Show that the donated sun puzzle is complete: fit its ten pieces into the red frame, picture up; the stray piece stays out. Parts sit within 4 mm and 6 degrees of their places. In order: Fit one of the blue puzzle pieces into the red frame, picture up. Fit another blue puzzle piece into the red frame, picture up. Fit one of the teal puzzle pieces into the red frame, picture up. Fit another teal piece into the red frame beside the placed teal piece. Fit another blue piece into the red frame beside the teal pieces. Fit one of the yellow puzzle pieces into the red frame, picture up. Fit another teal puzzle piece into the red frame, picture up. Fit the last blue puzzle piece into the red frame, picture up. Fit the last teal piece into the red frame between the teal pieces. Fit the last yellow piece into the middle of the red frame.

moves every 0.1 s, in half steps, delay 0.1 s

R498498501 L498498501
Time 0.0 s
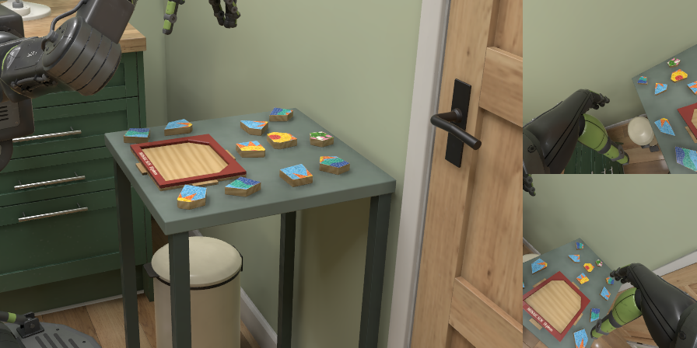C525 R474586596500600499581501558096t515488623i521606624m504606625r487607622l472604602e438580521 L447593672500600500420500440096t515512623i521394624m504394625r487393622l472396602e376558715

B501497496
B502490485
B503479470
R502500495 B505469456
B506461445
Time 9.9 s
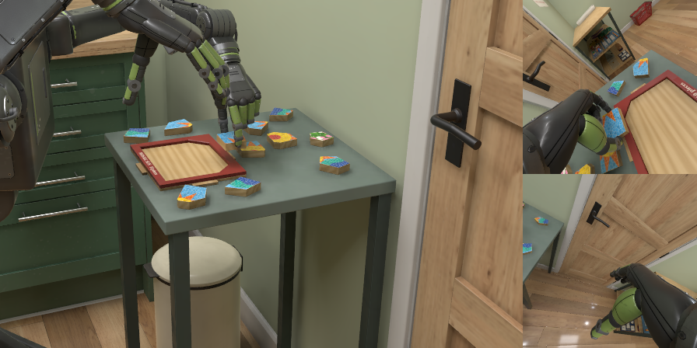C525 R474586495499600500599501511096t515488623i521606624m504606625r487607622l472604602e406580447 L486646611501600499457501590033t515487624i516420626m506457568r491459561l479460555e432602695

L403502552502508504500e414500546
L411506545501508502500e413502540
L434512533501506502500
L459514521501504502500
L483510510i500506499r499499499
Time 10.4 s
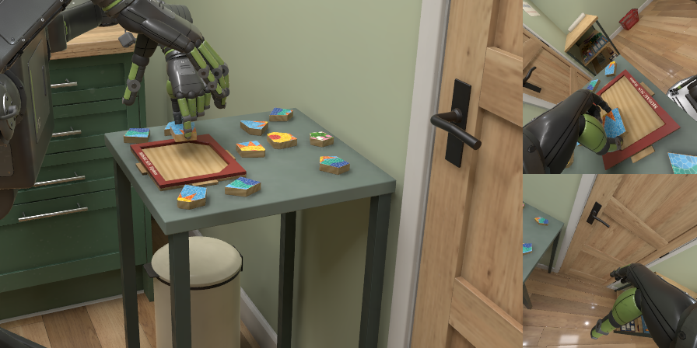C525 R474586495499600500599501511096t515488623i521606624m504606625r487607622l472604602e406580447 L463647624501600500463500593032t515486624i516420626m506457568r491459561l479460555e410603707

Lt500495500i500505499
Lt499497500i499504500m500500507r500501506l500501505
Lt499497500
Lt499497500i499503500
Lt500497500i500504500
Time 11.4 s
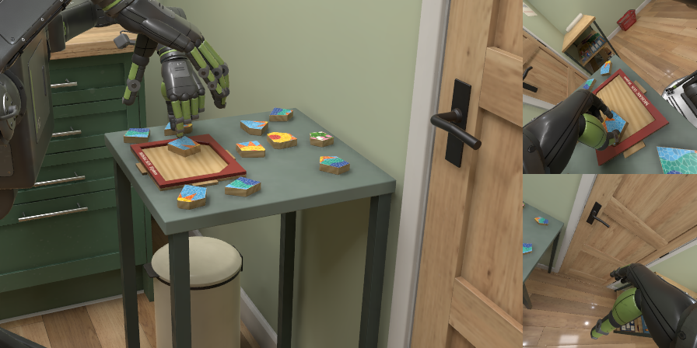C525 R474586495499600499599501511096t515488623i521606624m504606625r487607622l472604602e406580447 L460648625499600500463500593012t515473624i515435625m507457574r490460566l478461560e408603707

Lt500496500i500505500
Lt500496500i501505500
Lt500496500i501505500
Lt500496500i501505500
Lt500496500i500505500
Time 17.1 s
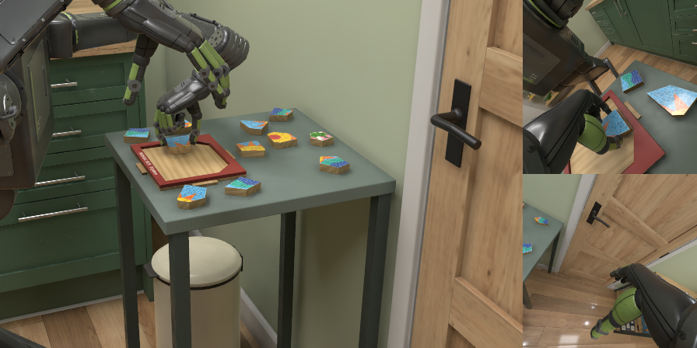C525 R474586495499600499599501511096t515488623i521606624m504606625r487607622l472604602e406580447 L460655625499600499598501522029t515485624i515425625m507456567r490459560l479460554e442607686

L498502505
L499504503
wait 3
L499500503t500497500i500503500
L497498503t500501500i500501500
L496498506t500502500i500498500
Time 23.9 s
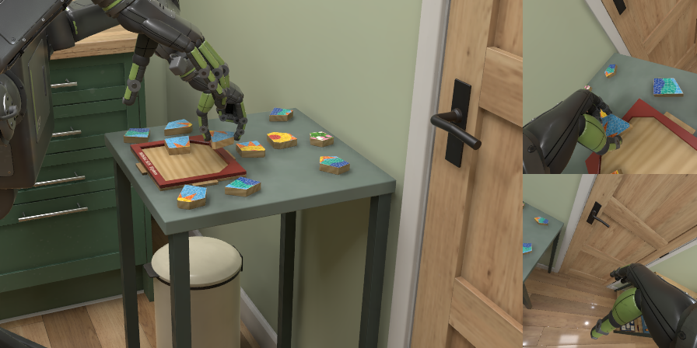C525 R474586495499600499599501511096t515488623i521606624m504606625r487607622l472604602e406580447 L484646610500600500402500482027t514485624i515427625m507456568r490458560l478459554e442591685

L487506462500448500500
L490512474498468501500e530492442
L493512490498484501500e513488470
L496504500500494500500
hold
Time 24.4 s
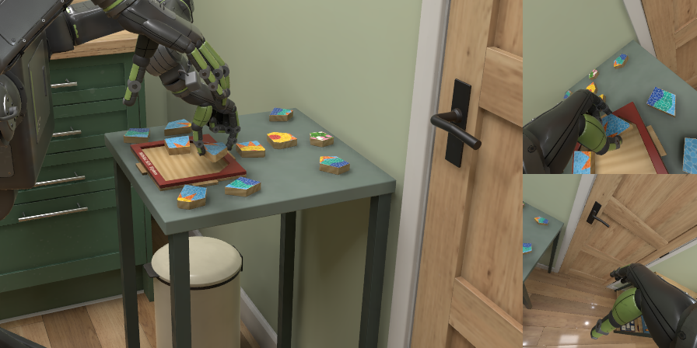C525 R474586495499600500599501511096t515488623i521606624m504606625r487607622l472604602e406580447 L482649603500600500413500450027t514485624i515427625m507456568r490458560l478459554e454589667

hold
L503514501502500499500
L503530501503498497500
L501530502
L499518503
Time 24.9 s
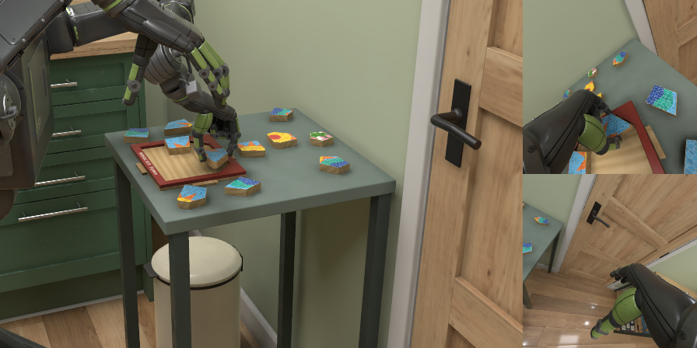C525 R474586495499600500599501511096t515488623i521606624m504606625r487607622l472604602e406580447 L482653603502600501414502450027t514485624i515427625m507456568r490458560l478459554e455591665

L502506504
L503502503
hold
L501500502
Lt501494499
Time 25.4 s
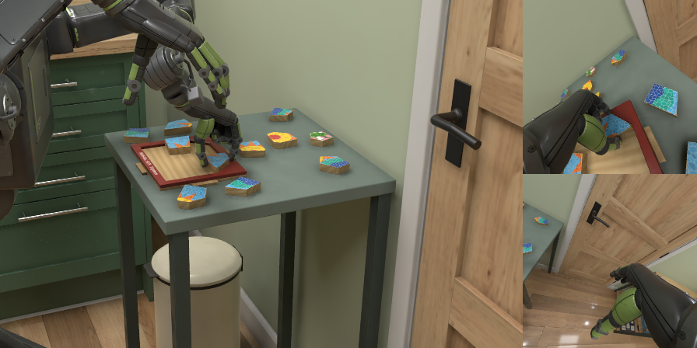C525 R474586495499600500599501511096t515488623i521606624m504606625r487607622l472604602e406580447 L483655603502600501414502450028t514485624i515427625m507456568r490458560l478459554e455592665

L498500501
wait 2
L501500502t500497500i500503500
L501498502t500501500i500501500
L503496501t500502500i500498500
L503496501t500504500i500495500
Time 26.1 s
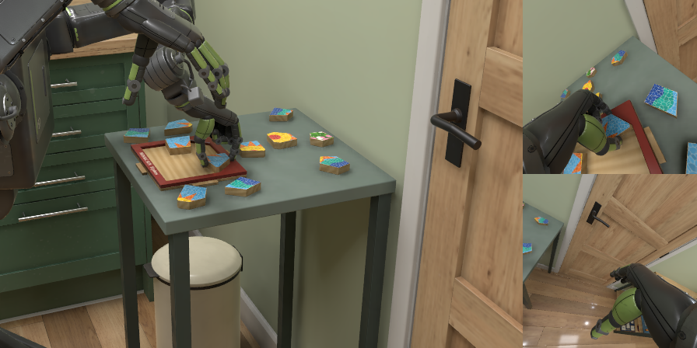C525 R474586495499600500599501511096t515488623i521606624m504606625r487607622l472604602e406580447 L483655603502600501414502450029t514486624i515427625m507456568r490458560l478459554e455592665

L499488503t500510500i500487500m500500502r500500502l500501501
L497478503t501509500i500488500m500500504l500500502
L512464503500498500500t501503500m500500505l500500502
L536454506500494500500m500500504r500500502
L566460509500490500500r500500502l500500502e499476489
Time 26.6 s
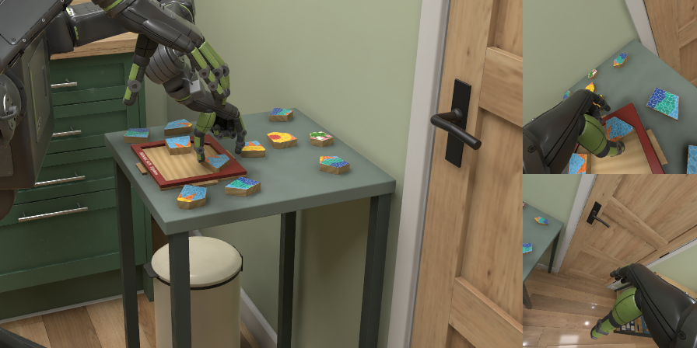C525 R474586495499600500599501511096t515488623i521606624m504606625r487607622l472604602e406580447 L485650603502600501414502449045t515495624i515414625m507457571r490459562l478459556e455590665

L594474512498486501500r500500502
L607488512498484501500m500500501r500500502
L610496513498484501500
L608498514499484498500r500501501l501501501
L607500512499484498500r500501501e520508447
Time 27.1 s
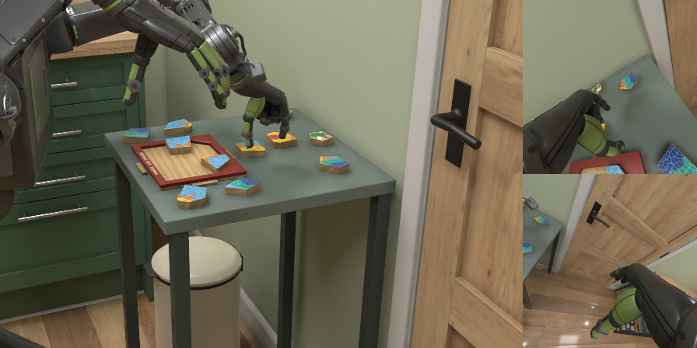C525 R474586495499600499599501511096t515488623i521606624m504606625r487607622l472604602e406580447 L509645606500600501421501438043t515494624i515413625m507457574r490459565l478459558e457589660

L603506512499484498500
L594508512499486498500l501501501
L568514508499490498500
L542516505499494498500
L517510503
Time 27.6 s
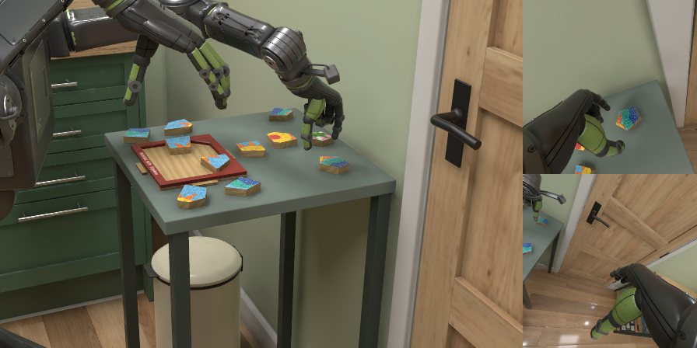C525 R474586495499600499599501511096t515488623i521606624m504606625r487607622l472604602e406580447 L535646608500600500430500429043t515494624i515413625m507457574r490460566l479461560e462593645

L503502503
hold
hold
L510524493504498498500t500494500i500505500
L519546485
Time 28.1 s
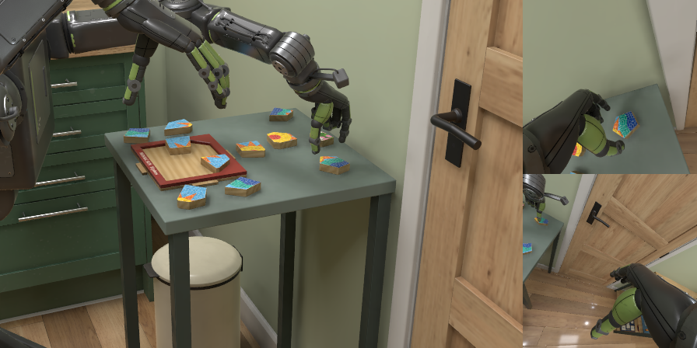C525 R474586495499600499599501511096t515488623i521606624m504606625r487607622l472604602e406580447 L538648609501600500431501428043t515494624i515413625m507457574r490460566l479461560e462595643

L514544487504498498500i500505500
L504526498t500496500i500505500
L497514503t500496500i500505500
L497506503t500496500i500505500
Lt500496500i500505500
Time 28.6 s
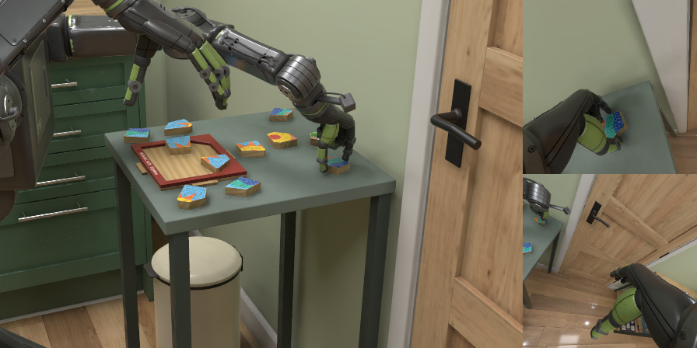C525 R474586495499600500599501511096t515488623i521606624m504606625r487607622l472604602e406580447 L541657606502600503432503427032t515486624i515421625m507457574r490460566l479461560e463600637

L498498501t500496500i500505500
Lt500496500i500505500
Lt500499500i500502500
L497498503t501496500i501505499m500500498r500500498l500499498
Lt500496500m500500497r500500497l500500497
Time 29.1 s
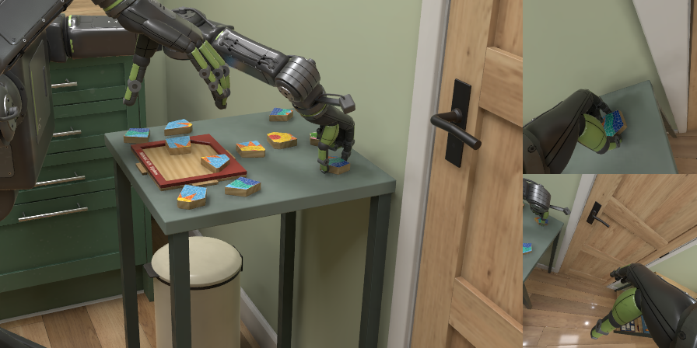C525 R474586495499600500599501511096t515488623i521606624m504606625r487607622l472604602e406580447 L541657606502600503432503427026t515483624i515426626m507457574r490460566l479461560e464601637

Lt500494499i500506499m500500497
L498496501m500500497r500500497l500500498
L498482501m500500497l501499498e500488496
L496466500500502500500m500500497r500499498e498478501
L478456501498512501500e495468531
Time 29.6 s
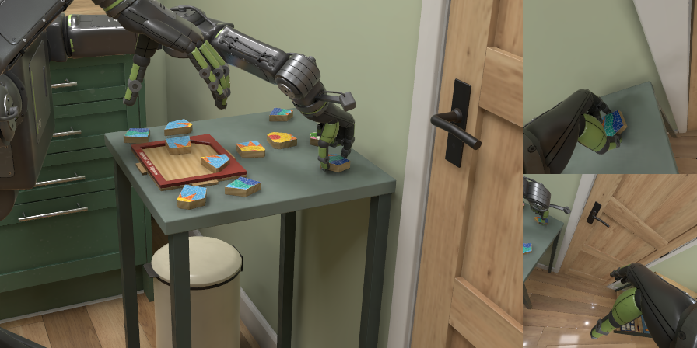C525 R474586495499600499599501511096t515488623i521606624m504606625r487607622l472604602e406580447 L541655607502600503432504427025t515482624i514427625m507457569r490460561l479460555e463600637

L458454500498526501500
L437464498500542500500
L419478496501556502500
L403486494499564503500e465482600
L392492490499572503500e456484600
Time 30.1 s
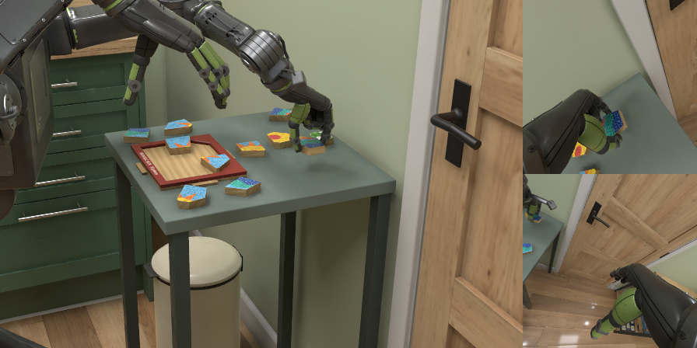C525 R474586495499600500599501511096t515488623i521606624m504606625r487607622l472604602e406580447 L526647605502600502410503455025t515482624i514427625m507457568r490459561l479460555e459592655

L385498489499578503500e450490596
L381498491499580503500
L382498493499580503500
L384500492499580503500
L383500490499578503500e445506563
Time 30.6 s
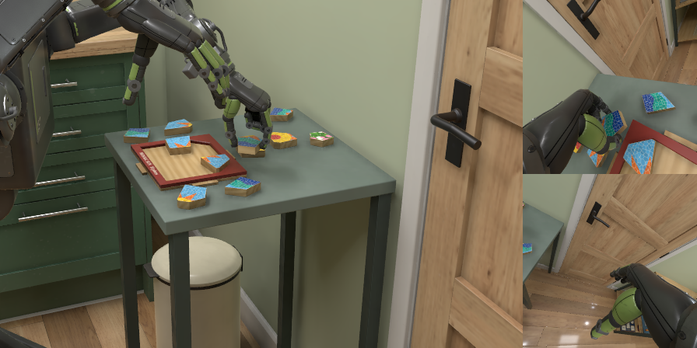C525 R474586495499600500599501511096t515488623i521606624m504606625r487607622l472604602e406580447 L495647603501600501403501526025t515482624i514427625m507457568r490459561l479460555e446590680

L383498490499580503500e445500554
L388500490499578503500
L392504490499574503500
L411508493497562503500
L441512496497542503500
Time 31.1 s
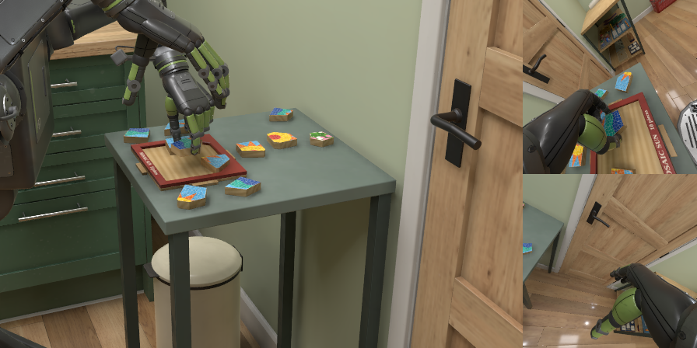C525 R474586495499600500599501511096t515488623i521606624m504606625r487607622l472604602e406580447 L465647600500600500442500582025t515482624i514427625m507457568r490459561l479460555e433592693

L471512498499522503500
L488506499
hold
hold
hold
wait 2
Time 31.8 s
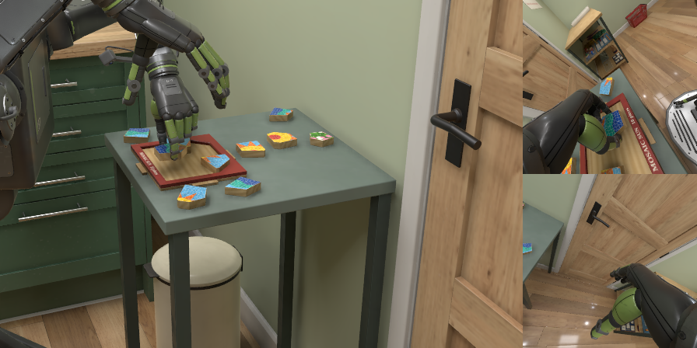C525 R474586495499600499599501511096t515488623i521606624m504606625r487607622l472604602e406580447 L459649599499600500455500589025t515482624i514427625m507457568r490459561l479460555e430594695

L501500502
hold
Lt499495500i502506500r500499499l500500499
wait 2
L500514504497500495500
L498528505495498494500
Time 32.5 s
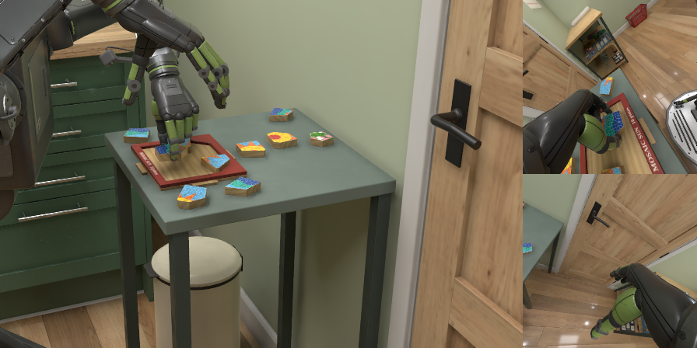C525 R474586495499600500599501511096t515488623i521606624m504606625r487607622l472604602e406580447 L459649599499600500455500589026t514483625i516427626m507457568r490458560l479460554e430595695

L498528505496498495500
L499520503
L497512499
L495504498t502494499i500505499
L496502500
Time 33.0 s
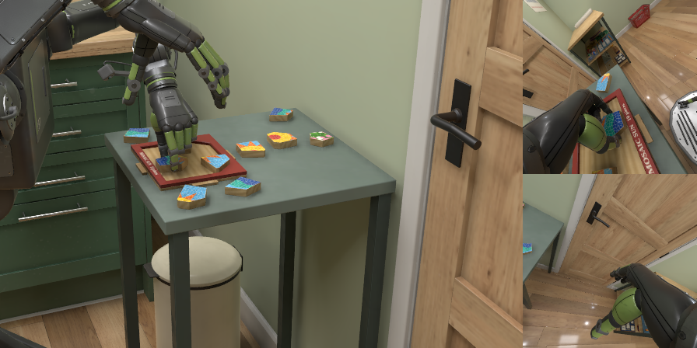C525 R474586495499600499599501511096t515488623i521606624m504606625r487607622l472604602e406580447 L459655600502600497454503589026t514483625i516427626m507457568r490458560l479460554e429599697

L498502501
L498502501
hold
hold
L498498501t500496499i500504499
Lt500499500i500501500
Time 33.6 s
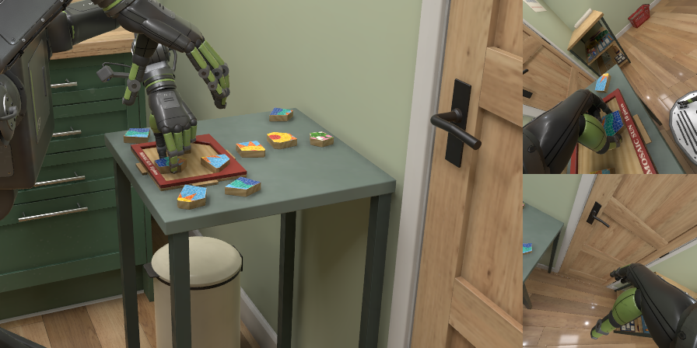C525 R474586495499600500599501511096t515488623i521606624m504606625r487607622l472604602e406580447 L458656600502600497454503589025t515482624i515427626m507457568r490458560l479460554e429599697

L496496500t500501500i500499500
L496494500t500503500i500497500
L501488502t500505500i500495500e498484501
L505480502t500512500i500486500m500500503r500500502l500500502e499480498
L519466493500510500500t500509500m500500505r500502503l500501503
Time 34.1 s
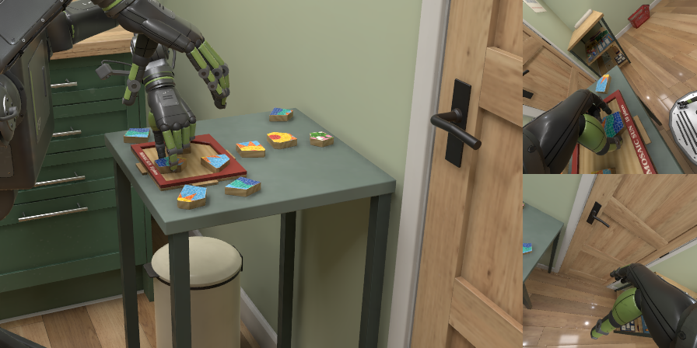C525 R474586495499600500599501511096t515488623i521606624m504606625r487607622l472604602e406580447 L458654599502600497454503589032t515487624i515422626m507457568r490458560l479460554e429598697

L538454482503524501500m500500505r500501504
L566458467503542501500r500501503l501501503
L591470454503556501500m500500502r500500502l500500502
L605484445503564501500i500501500r500500502l500500502
L604494443503566501500
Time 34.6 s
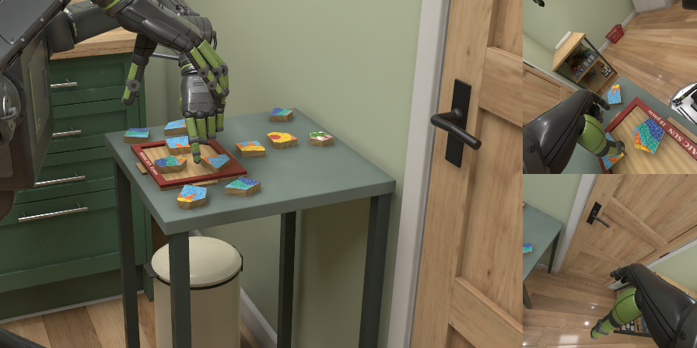C525 R474586495499600499599501511096t515488623i521606624m504606625r487607622l472604602e406580447 L475645591501600499487501599045t515495624i515412626m507457574r490460565l479461559e440594687

L597502448501562502500
L587506455500556500500
L566510467500544500500
L544514480500528500500
L523510492499514498500
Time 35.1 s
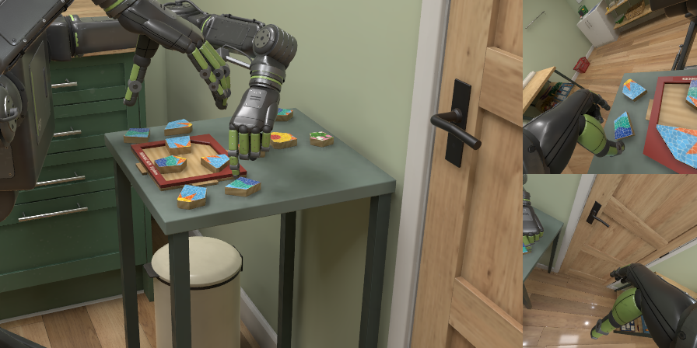C525 R474586495499600499599501511096t515488623i521606624m504606625r487607622l472604602e406580447 L497647578498600501536500593045t515495624i515412626m507457574r490460566l478461560e459602657

hold
hold
hold
hold
hold
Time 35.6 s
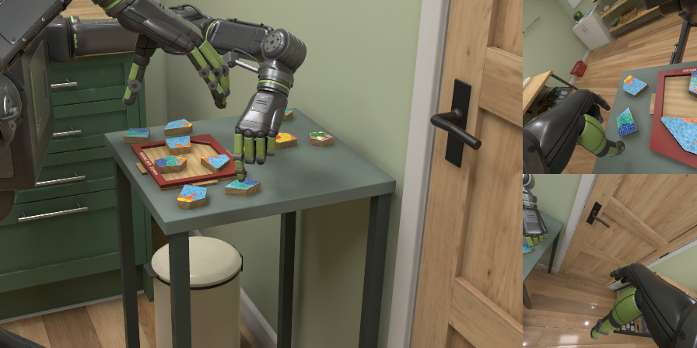C525 R474586495499600499599501511096t515488623i521606624m504606625r487607622l472604602e406580447 L499648578499600500540500592045t515495624i515412626m507457574r490460566l478461560e461604652

hold
hold
hold
L479518507498498501500t500494500i500504499e497502517
L466538511498496501500e488516536
L474538510t500495500i500505500e490524527
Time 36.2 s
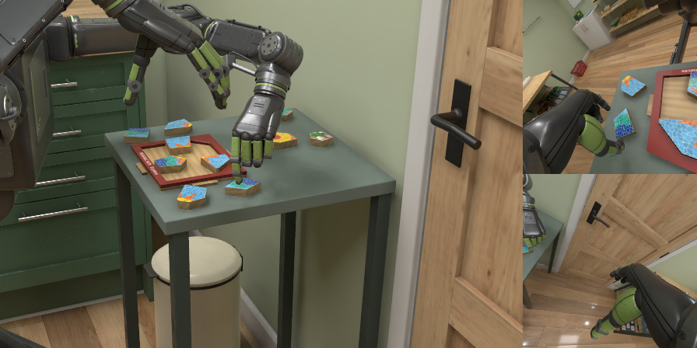C525 R474586495499600500599501511096t515488623i521606624m504606625r487607622l472604602e406580447 L497651578499600500539501592040t515492624i515415625m507457574r490460566l478461560e460604654

L491526504498500501500t500495500i500506500e498514505
L498512501i500506500e501506497
L498506501t500496500i500505500
L498502501t500497500i500505500
Lt500496500
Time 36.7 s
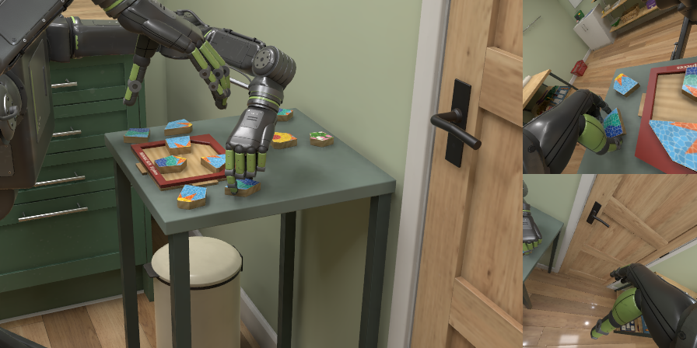C525 R474586495499600500599501511096t515488623i521606624m504606625r487607622l472604602e406580447 L495657579498600499538501592030t515485624i515423625m507457574r490460566l478461560e459607657

Lt501500500i500501500
Lt501496500i501504500m500500498r500500498l501500499
Lm500500497r500500497l501500497
Lt500495500i500505500m500500497r500500497
Lt500495499i500505499m500500497r500500497l500500497
L496496502t500494499i500506499m500500497l500499498
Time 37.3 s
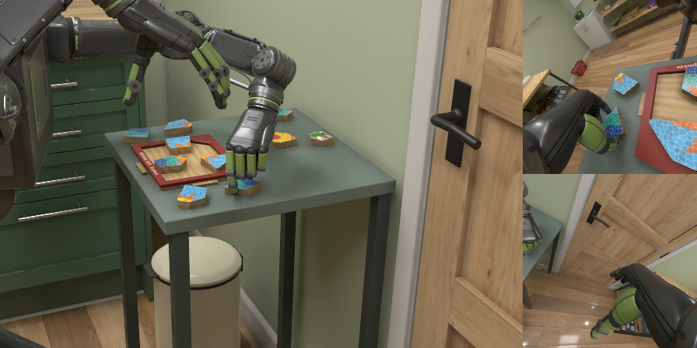C525 R474586495499600500599501511096t515488623i521606624m504606625r487607622l472604602e406580447 L495657579498600499538501592028t515484624i515425625m507457571r490460563l479461557e459608657

L498482501r500499498
L499466503500498500500m500499498l500499499
L493456503500488500500
L486456504500474500500
L477464508500456500500e479466549
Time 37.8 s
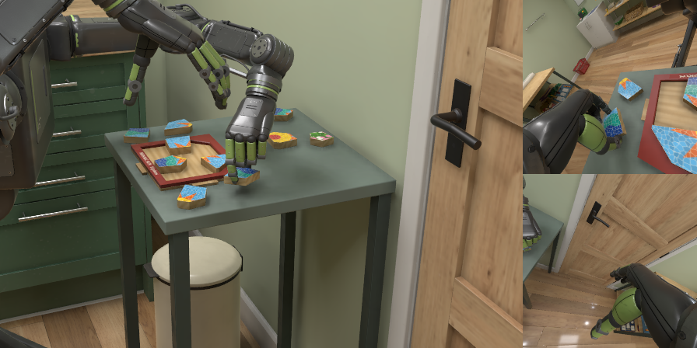C525 R474586495499600500599501511096t515488623i521606624m504606625r487607622l472604602e406580447 L494650579498600499532501595028t515484624i515425625m507456568r490459561l479460555e459605659

L472476511502440499500e470456560
L468488512502432499500
L467494511500430500500
L467498511501430502500
L469498510501432502500
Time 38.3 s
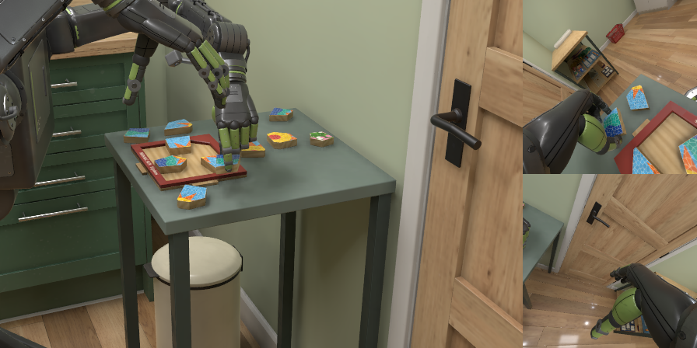C525 R474586495499600499599501511096t515488623i521606624m504606625r487607622l472604602e406580447 L487646582499600500476500597028t515484624i515425625m507456568r490459561l479460555e451594673

L469498510500434500500
L469498510500434500500e485448500
L470498512500432500500
L470498512500430500500
L472498511500428500500
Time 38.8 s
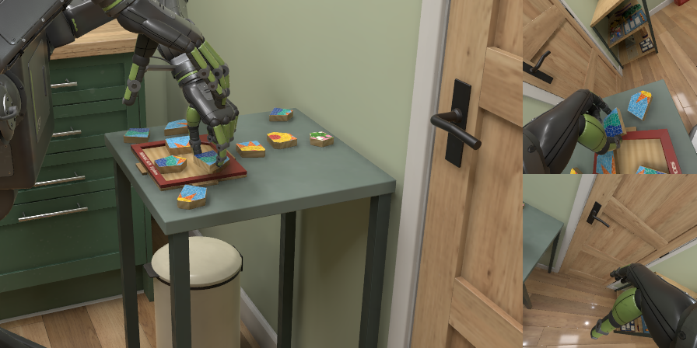C525 R474586495499600500599501511096t515488623i521606624m504606625r487607622l472604602e406580447 L479646584499600500424499565028t515484624i515425625m507456568r490459561l479460555e446581675

L472498511500428500500
L469498510500428500500e521476446
L469498510500428500500e523472439
L469498510500428500500e524476432
L467498511500428500500e523482430
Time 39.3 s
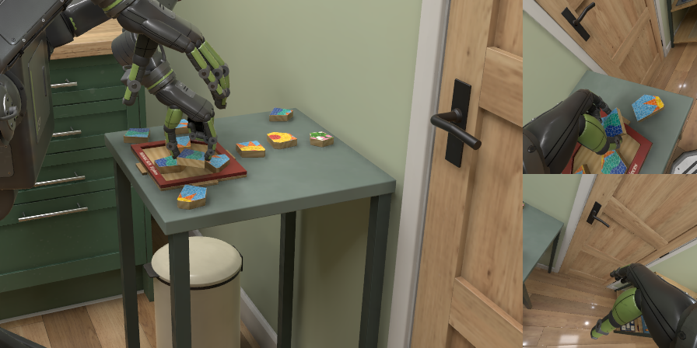C525 R474586495499600499599501511096t515488623i521606624m504606625r487607622l472604602e406580447 L471646587500600499400500504028t515484624i515425625m507456568r490459561l479460555e451575664

L468502512501432502500e519488432
L472504511501436502500
L477508508501448502500
L485512505501466502500
L491510504500482500500
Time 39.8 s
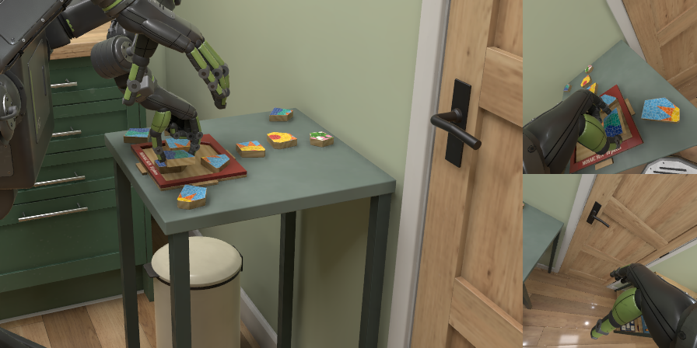C525 R474586495499600500599501511096t515488623i521606624m504606625r487607622l472604602e406580447 L464647589500600500413500450028t515484624i515425625m507456568r490459561l479460555e455573648

L497506503500494500500
hold
Lt499495500r500500499
L498498501
L498502501502502499500
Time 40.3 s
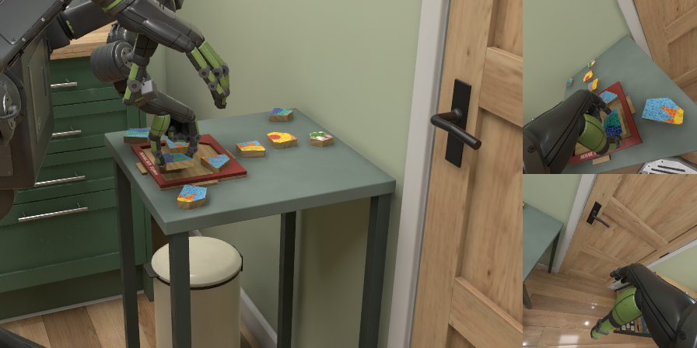C525 R474586495499600499599501511096t515488623i521606624m504606625r487607622l472604602e406580447 L463649589500600500416500446028t514484624i515425625m507456568r490459560l479460555e456574646

L497510499503502497500
L497514499
L498514501
L499512503500502500500
L500510504
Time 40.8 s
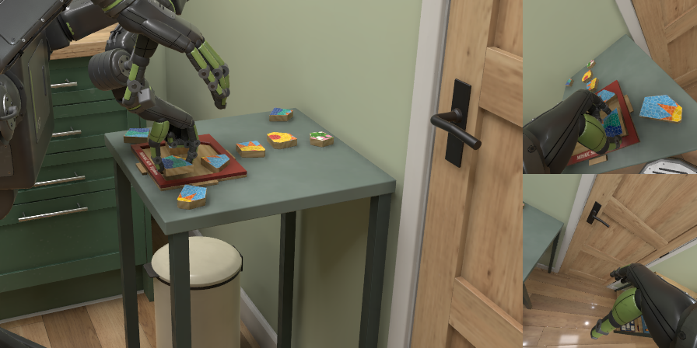C525 R474586495499600500599501511096t515488623i521606624m504606625r487607622l472604602e406580447 L463652589502600501415502447028t514484624i515425625m507456568r490459560l479460555e457575644

L498506505
L500504504
L499506503
L497508499
L497506499
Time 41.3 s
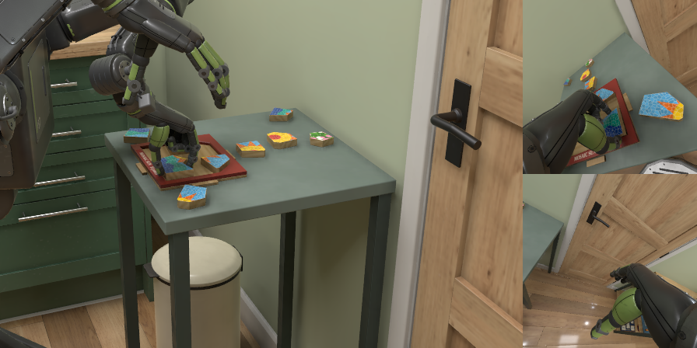C525 R474586495499600499599501511096t515488623i521606624m504606625r487607622l472604602e406580447 L463654590502600501415502448028t514484624i515425625m507456568r490459560l479460555e458576644

hold
L498502501
Lt502495500
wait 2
Lt501497500i501503500
L499500498t500499500i500501500
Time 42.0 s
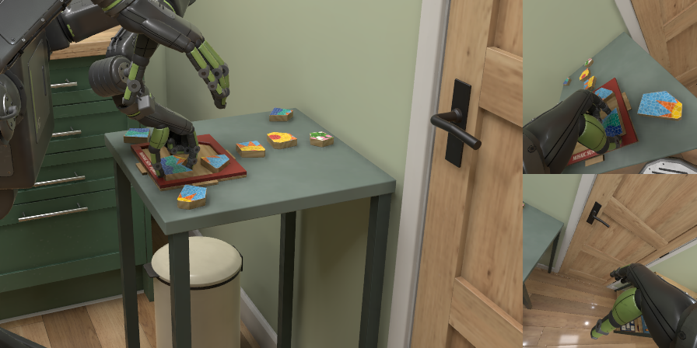C525 R474586495499600499599501511096t515488623i521606624m504606625r487607622l472604602e406580447 L463654589502600501415502448028t514484625i515425625m507456568r490459560l479460555e458577643

L499498498t500502500i500499500
L499496498t500504500i500497500
L498490501t500507500i500493500m500500501r500500501
L499480503500498500500t501517500i500481500m500501503r500500502l500500502
L504464494500488500500t501516500i500482500m500501505
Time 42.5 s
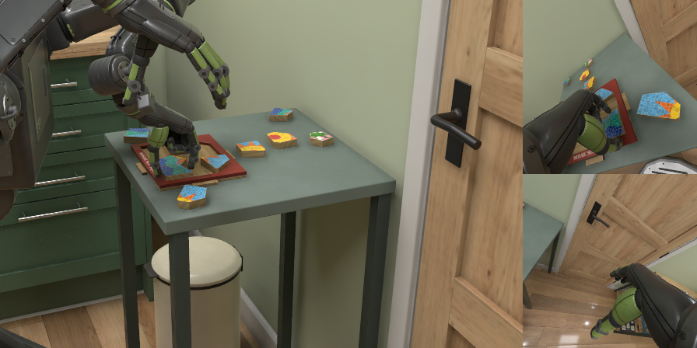C525 R474586495499600500599501511096t515488623i521606624m504606625r487607622l472604602e406580447 L463653589501600502415502448037t514490625i515418626m507456568r490459560l479460555e458577643

L508454479500474500500i500489500m500500505r500500502l500500503e492470468
L512462455498454501500r500500502e496474434
L519476436497438499500e513522415
L521494431498434501500r499500502l500500501e522556413
L520508438499438503500e512552417
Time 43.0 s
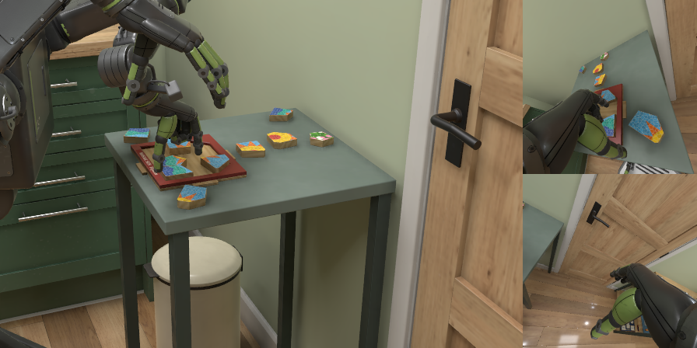C525 R474586495499600499599501511096t515488623i521606624m504606625r487607622l472604602e406580447 L467645578501600501441501419059t515504625i515403626m507456574r490459564l478460558e458574631

L515514456498454501500r500500502l500501501
L507514472497472499500
L502508490499486498500r500501501l501501501
L500502500
hold
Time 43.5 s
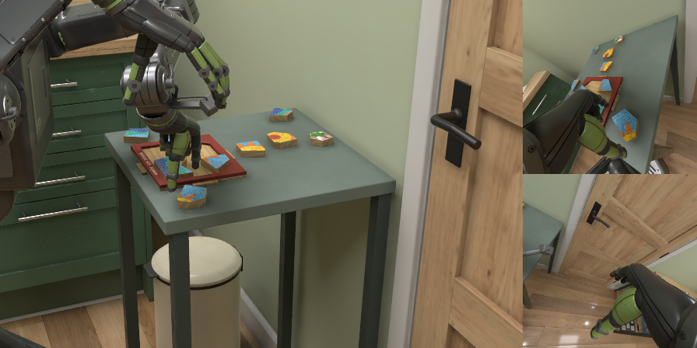C525 R474586495499600499599501511096t515488623i521606624m504606625r487607622l472604602e406580447 L469648569501600501469501405059t515504625i515403626m507456574r490460566l479461560e460583617

hold
L514522496500502500500t500496500i500503500e505522491
L525542493502502499500e510552489
L518540496t500496500i500503500
L504526500t500496500i500503500
L499514503
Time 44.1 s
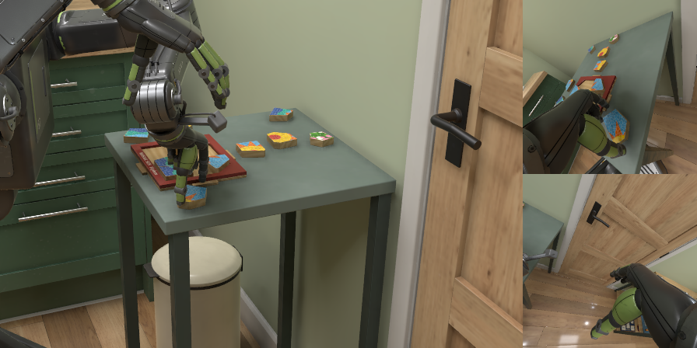C525 R474586495499600500599501511096t515488623i521606624m504606625r487607622l472604602e406580447 L473655567501600502468502405053t515500625i515406626m507456574r490460566l479461560e461590616

L497508503t500497500i500502500
L498502501t500497500i500502500
Lt500497500i500502500
Lt500497500i500502500
L499498503t500497500i500502500
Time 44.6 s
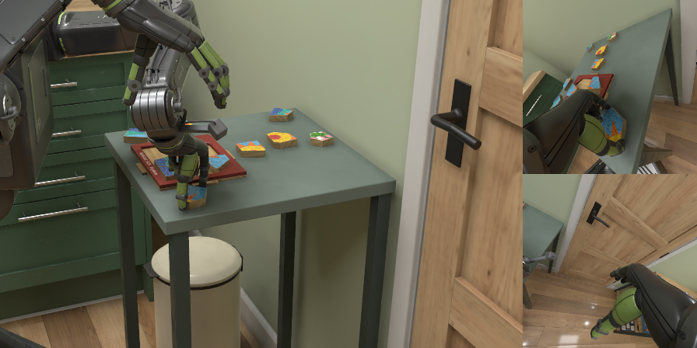C525 R474586495499600499599501511096t515488623i521606624m504606625r487607622l472604602e406580447 L473657567501600502468502405047t515495625i515410626m507456574r490460566l479461560e461591616

Lt500497500i500502500
Lt500497500i500502500
Lt500497500i500502500
L498494501t500497500i500502500
L498482501t500502500i500503500
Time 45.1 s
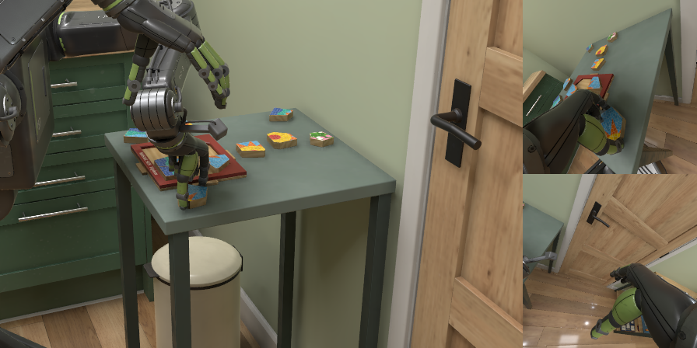C525 R474586495499600500599501511096t515488623i521606624m504606625r487607622l472604602e406580447 L473657567501600501468502405042t515491625i515413626m507456574r490460566l479461560e461591616

L499466503500502500500t500498500i500502500l500500499
L499458507500512500500t501496500i501503500m500500497r500500497l500500498
L498456514500526500500t501495500l501500497
L497464523500546500500t500495500i500503500m500500497r500500497
L498476529498564501500m500500497r500500497l501499498
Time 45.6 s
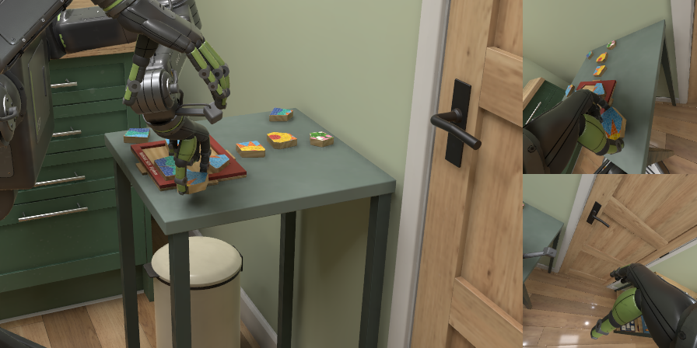C525 R474586495499600500599501511096t515488623i521606624m504606625r487607622l472604602e406580447 L473649569501600502459502409041t515491625i515414626m507456571r490460564l479461558e461586619

L497488532499574503500i500504500m500500497r500499498l500499498e497472570
L498496534501576502500r500499498e490464573
L498498534500574500500l500499499e488474578
L497498532500574500500e486486590
L498498534500576500500e484508600
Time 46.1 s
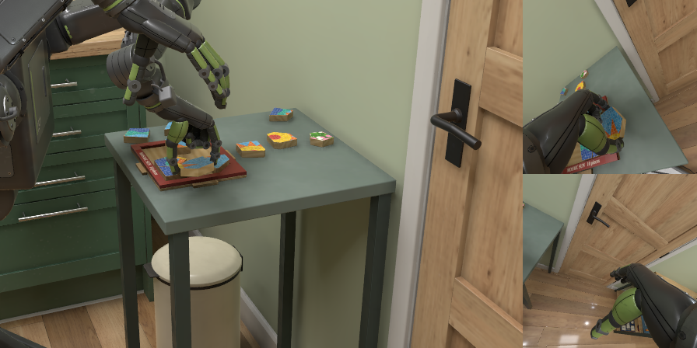C525 R474586495499600500599501511096t515488623i521606624m504606625r487607622l472604602e406580447 L473646577500600501411501454040t515490625i515414626m507456568r490459561l479460555e459578638

L498498534500576500500
L498498534498574501500
L496500535501574502500
L496500535501576502500
L497498532500576500500e446518593
